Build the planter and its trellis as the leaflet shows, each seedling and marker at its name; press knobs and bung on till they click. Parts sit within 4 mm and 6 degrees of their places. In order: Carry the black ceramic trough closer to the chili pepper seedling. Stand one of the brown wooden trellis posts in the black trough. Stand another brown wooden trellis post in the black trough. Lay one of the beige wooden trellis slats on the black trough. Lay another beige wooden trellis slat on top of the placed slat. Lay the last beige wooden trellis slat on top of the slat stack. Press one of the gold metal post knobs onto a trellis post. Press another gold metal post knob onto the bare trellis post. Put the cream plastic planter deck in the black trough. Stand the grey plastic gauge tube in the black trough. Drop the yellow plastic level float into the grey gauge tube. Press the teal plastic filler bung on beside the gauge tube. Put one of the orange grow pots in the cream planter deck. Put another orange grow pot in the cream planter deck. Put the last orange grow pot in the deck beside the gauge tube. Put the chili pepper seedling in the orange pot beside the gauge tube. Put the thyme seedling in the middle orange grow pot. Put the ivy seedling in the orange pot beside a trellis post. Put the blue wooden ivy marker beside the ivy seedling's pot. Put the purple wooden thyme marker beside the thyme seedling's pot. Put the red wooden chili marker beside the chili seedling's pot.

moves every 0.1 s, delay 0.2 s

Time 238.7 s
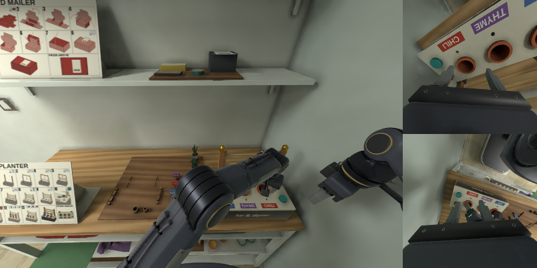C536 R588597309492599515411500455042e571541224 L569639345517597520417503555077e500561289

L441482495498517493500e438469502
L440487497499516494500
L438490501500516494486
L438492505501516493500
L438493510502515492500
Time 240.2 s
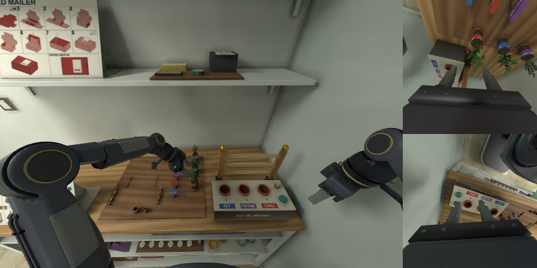C536 R588597309492599515411500455042e571541224 L483635363563577507485504599063e420551296

L492524502503507494500
L495516501502504496500
L498508500501502498500
hold
hold
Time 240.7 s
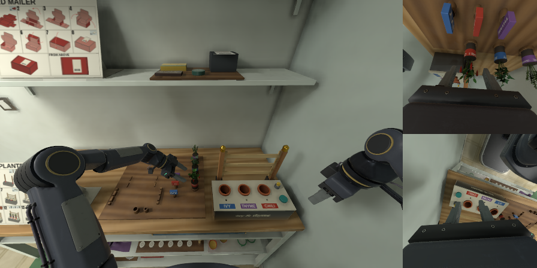C536 R588597309493599515411500455042e571541224 L478646365571571502497500600063e413561303

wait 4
L501499499
hold
hold
L500500499
hold
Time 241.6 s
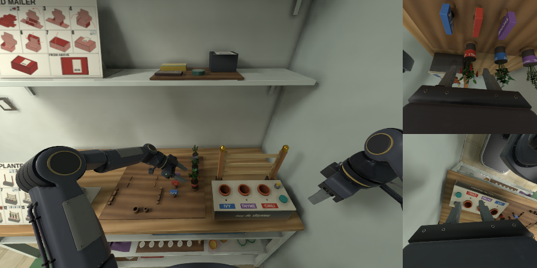C536 R588597309493599515411500455042e571541224 L478646365571571502497500600063e413561303

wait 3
L506506499
L513513499
L519519499500501500500e509509515
L520520500
L520520499
L517516499
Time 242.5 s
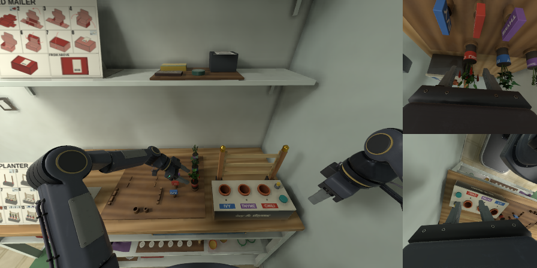C536 R588597309493599515411500455042e572541224 L483651365571571502497500600063e415563307

L512512499
L509508499
L505504499
hold
hold
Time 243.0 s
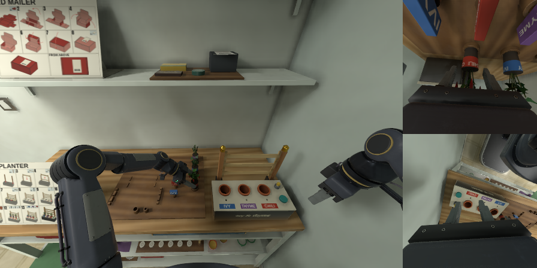C536 R588597309493599515411500455042e571541224 L491659365571571502497500600063e418568313

hold
L499499499500500500496
hold
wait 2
L500499499500500500496
hold
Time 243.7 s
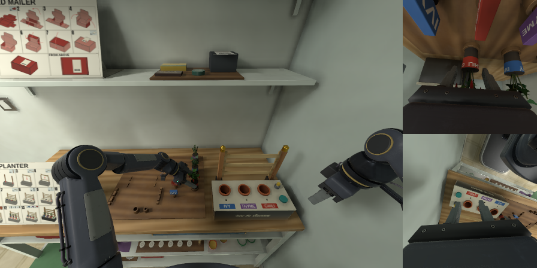C536 R588597309493599515411500455042e571541224 L491660365571571502497500600059e418568313

L500499499500500500496
hold
L500499499500500500496
hold
L500500499500500500496
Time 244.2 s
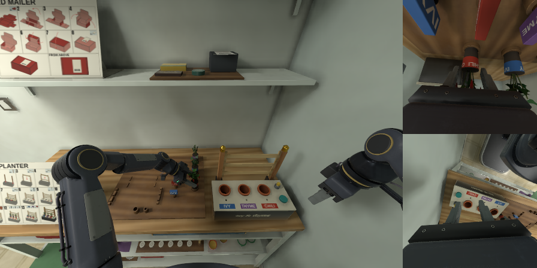C536 R588597309493599515411500455042e571541224 L491660365571571502497500600047e418568313

hold
L500500499500500500496
hold
L500499499500500500496
hold
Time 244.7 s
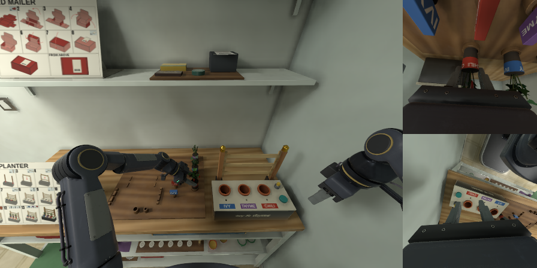C536 R588597309493599515411500455042e571541224 L491660365571571502497500600040e418568313

L500493498
L500482498
L504472496
L509467491
L518463485501501500500
L527458480501501501500
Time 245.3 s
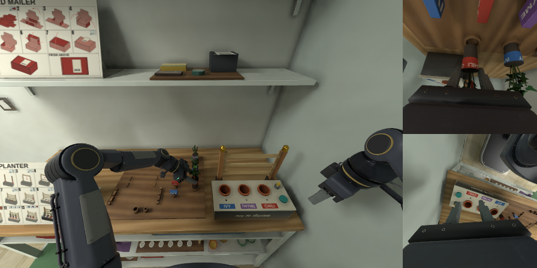C536 R588597309493599515411500455042e571541224 L492652364570571502497500600040e419564310

L534458476
L537462474501500501500
L541467473
L546473472
L553480472
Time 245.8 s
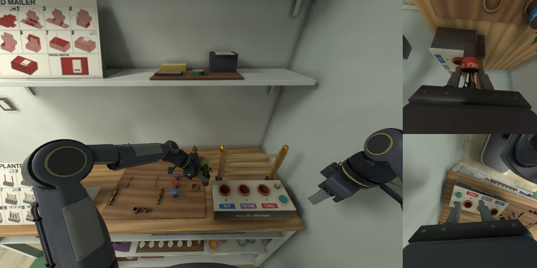C536 R588597309493599515411500455042e571541224 L508632354569572503498498600040e425552300

L556487475501500500500
L559494480e537496504
L561499486501500499500e542501509
L561503493500500499500
L559505500499500499500
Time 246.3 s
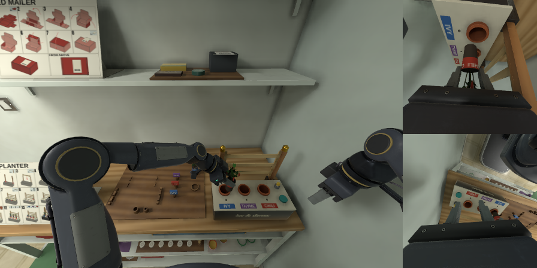C536 R588597309493599515411500455042e571541224 L537625342569572503498498600040e439546297

L554505505
L550505507499500499500
L542505508
L535505508500500499500
L528504507
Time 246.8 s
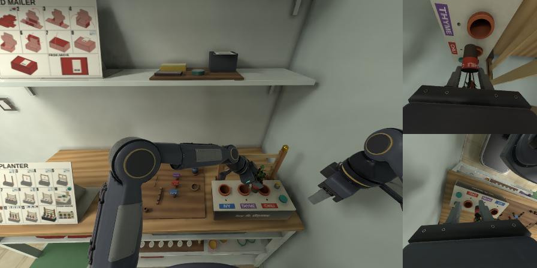C536 R588597309493599515411500455042e571541224 L566628344570572501498500600040e462552305

L520503505
L512501503500500499500
L504500501
hold
hold
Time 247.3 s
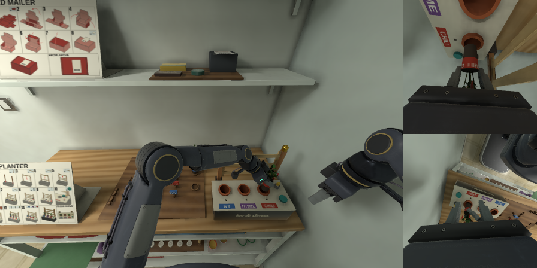C536 R588597309492599515411500455042e571541224 L577630347571571501499500600040e474559308

hold
hold
hold
L498499499
hold
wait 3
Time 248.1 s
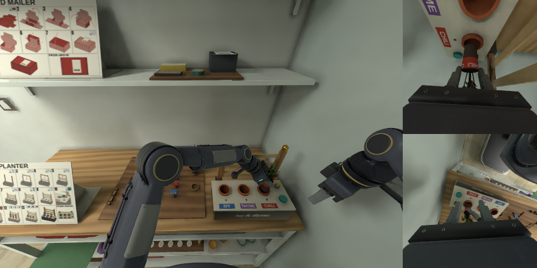C536 R588597309492599515411500455042e571541224 L577630347571571501499500600040e474559308

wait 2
L498507500502500499500
L497517501504500498500
L498524500
L499524499502500499500
L499521499
L499517499
